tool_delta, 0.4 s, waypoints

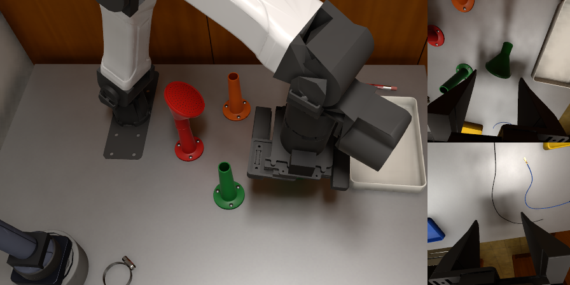R 58 550 -105, 3 100 -1, 10 1 99, 75. L 60 577 379, -8 99 12, 98 10 -16, 75. Camera 675, -9 83 55, 99 10 0

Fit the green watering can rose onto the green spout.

L488494514500502519500
